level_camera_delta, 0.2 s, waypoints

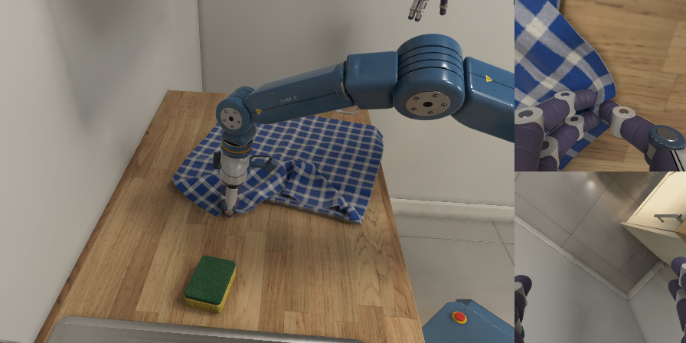R 534 419 1384, -4 100 -6, -79 -7 -61, 126, tips 0 -75 146, 12 74 147, -12 74 147. L -44 629 715, -10 100 1, -1 1 -100, 0, tips 0 8 146, 12 -11 145, -12 -6 148. Camera 646, 1 60 80, 100 -2 0

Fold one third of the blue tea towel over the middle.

R499500500t500500500i500500500m500500500 L500502501500500500500t500492497i500501499m500509496
